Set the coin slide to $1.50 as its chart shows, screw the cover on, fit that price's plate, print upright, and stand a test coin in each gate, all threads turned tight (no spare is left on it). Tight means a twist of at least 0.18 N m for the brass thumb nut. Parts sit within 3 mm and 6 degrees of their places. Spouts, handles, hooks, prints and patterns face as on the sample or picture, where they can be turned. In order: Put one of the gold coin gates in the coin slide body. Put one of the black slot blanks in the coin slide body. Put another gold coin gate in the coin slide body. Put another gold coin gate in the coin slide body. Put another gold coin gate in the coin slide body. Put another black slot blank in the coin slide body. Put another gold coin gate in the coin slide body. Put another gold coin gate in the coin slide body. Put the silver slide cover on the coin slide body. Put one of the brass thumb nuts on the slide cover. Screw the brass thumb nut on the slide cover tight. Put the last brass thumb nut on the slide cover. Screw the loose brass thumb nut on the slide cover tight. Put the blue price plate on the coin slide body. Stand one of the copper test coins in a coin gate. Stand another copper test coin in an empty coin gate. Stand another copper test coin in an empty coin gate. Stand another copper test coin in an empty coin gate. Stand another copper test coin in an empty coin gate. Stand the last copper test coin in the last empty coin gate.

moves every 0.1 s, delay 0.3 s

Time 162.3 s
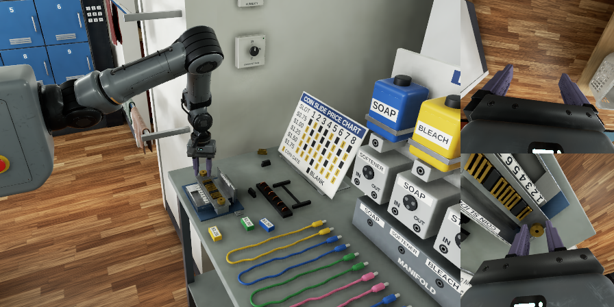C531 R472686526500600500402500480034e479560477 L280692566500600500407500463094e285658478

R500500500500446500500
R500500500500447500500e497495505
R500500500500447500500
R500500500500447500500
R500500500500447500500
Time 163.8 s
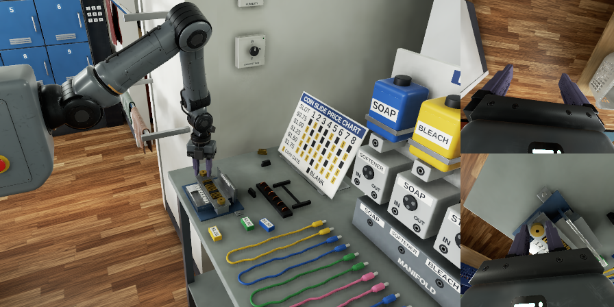C531 R472686526500600500600500503034e470549491 L280692566500600500407500463094e285658478

R500500500500460500466
R500500500500472500500
R500500500500483500500
R500500500500492500500
hold
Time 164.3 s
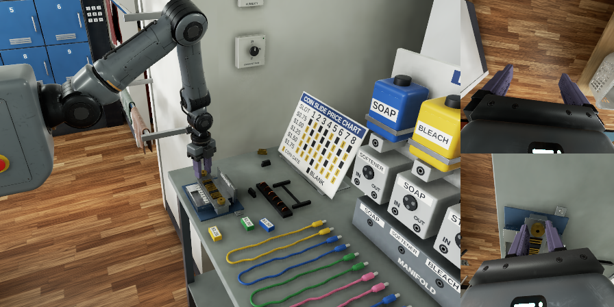C531 R472686526500600500562500579034e468547495 L280692566500600500407500463094e285657478

hold
hold
hold
R500500500500512501500
R500500500500525501500
R500500500500537500500
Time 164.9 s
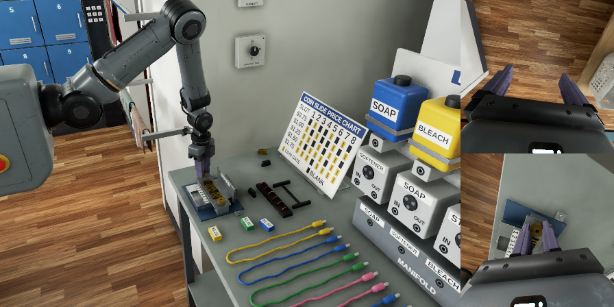C531 R472686526500600500553500585024e467546495 L280692566500600500407500463094e285657478

R499500500500547500500
R499500500500552501500
R499500500500553501500
R499500500500552500500
R499500500501552501500
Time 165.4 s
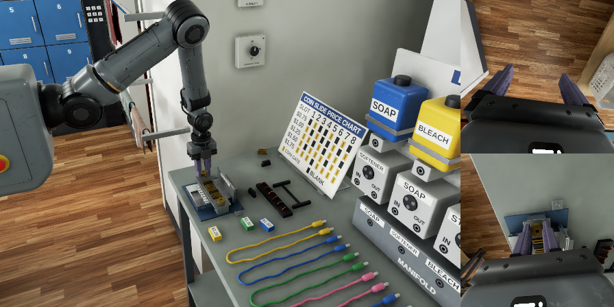C531 R472686526500600500597500526024e470549491 L280692566500600500407500463094e285657478

R499500500501552501500
R499500500500552500500
R499500500501553501500
R499500500501553501500
R499500500500552500500
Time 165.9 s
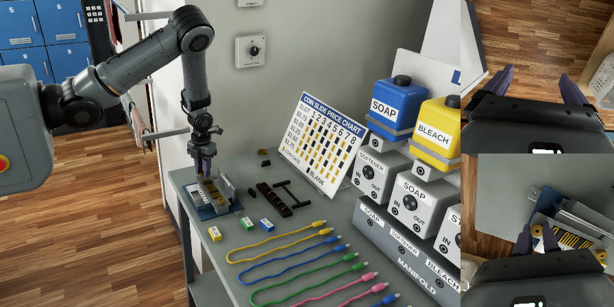C531 R472686526501600500574500433024e473552486 L280692566500600500407500463094e285657478

R499500500501552501500
R499500500501553501500
R499500500500553500500
R499500500501552500500
R499500500501552500500e505508490
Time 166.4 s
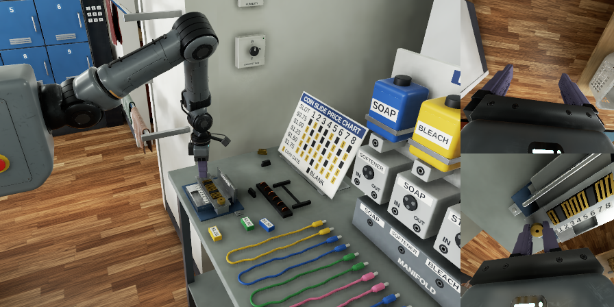C531 R472686526501600501482501402024e476555482 L280692566500600500407500463094e285657478

R500500500501552500500
R500500500501553500500
R500500500501553500500
R499500500501551500500
R499500500501546500500
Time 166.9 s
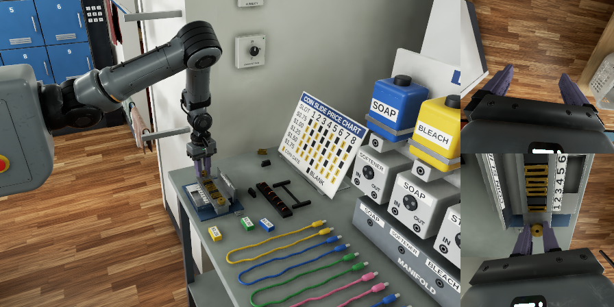C531 R472686526501600500407501463024e479559478 L280692566500600500407500463094e285658478

R500500500501540500510
R500500500500529500500
R500500500500515500500
R500500500501496500500
R500500500500479500500
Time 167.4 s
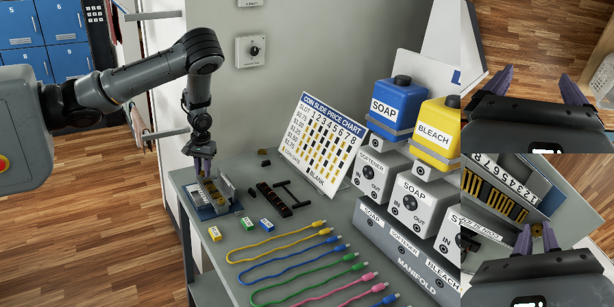C531 R472686526501600499409501541024e480562476 L280692566500600500407500463094e285658478

R500500500500463500500
R500500501500452500500e498496503
R500500500500448500500
R500500500500446500500
R500500500500446500500
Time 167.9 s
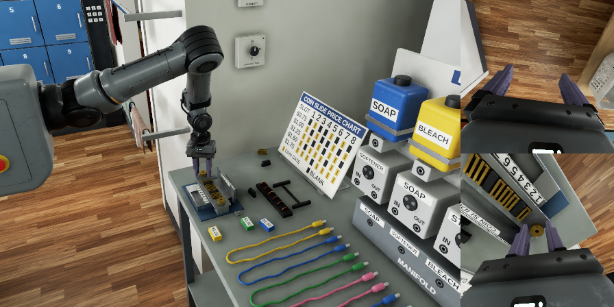C531 R472686526501600500400501494034e479560477 L280692566500600500407500463094e285658478

R500500500500447500500
R500500500500447499500
R500500500500447499500
R500500500500447500500
R500500500500447500500
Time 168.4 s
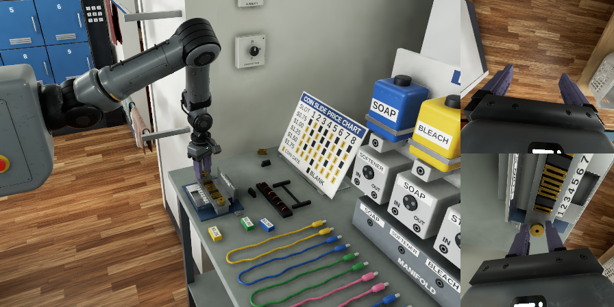C531 R472686526501600501454501411034e477556480 L280692566500600500407500463094e285658478

R500500500500447500500
R500500500500447500500
R500500500500447499500e496495506
R500500500500447499500
R500500500500447500500
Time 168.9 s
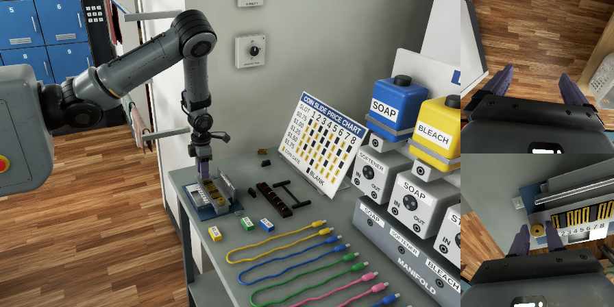C531 R472686526500600501560501420034e474553485 L280692566500600500407500463094e285658478

R500499500500446500500
R500499500500447500500
R500500500500447500500
R500501500500447500500
R500500500500448499500
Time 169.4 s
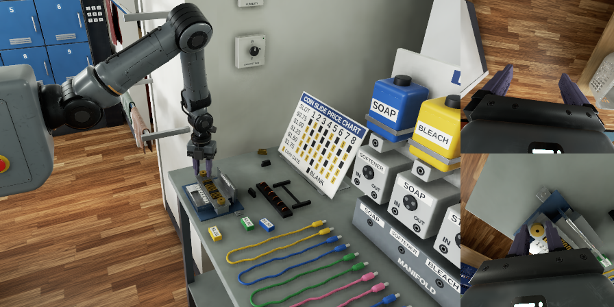C531 R472686526500600501600500499034e471549489 L280692566500600500407500463094e285658478

R500500500500453499500
R500500500500460500466
R500500500500472500500
R500500500500483500500
R500500500500492500500
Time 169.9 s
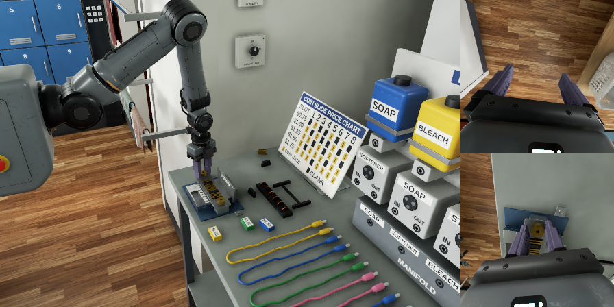C531 R472686526500600500561500579034e467547495 L280692566500600500407500463094e285658478

hold
R500500499500500500500
hold
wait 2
R500500500500511500500
R500500499500525500500
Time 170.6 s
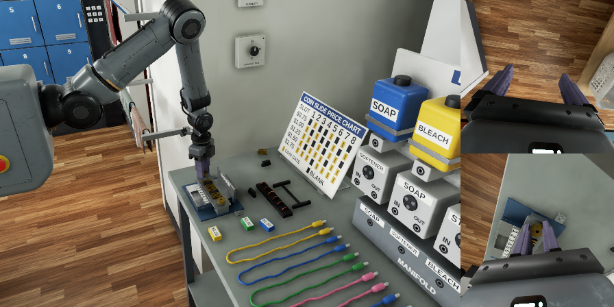C531 R472686526500600500547500588024e467546496 L280692566500600500407500463094e285658478

R500500499500538500500
R500500499500548500500
R500500499500552500500
R500500499500553501500
R500500499500554501500
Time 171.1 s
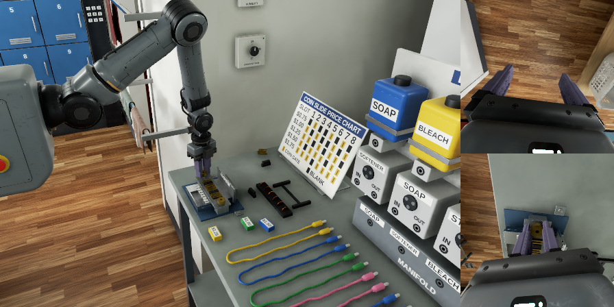C531 R472686526500600500586500551024e469548493 L280692566500600500407500463094e285658478

R499500499500554500500
R499500499500553501500
R499500499500553501500
R499500499500553501500
R499500499500553501500
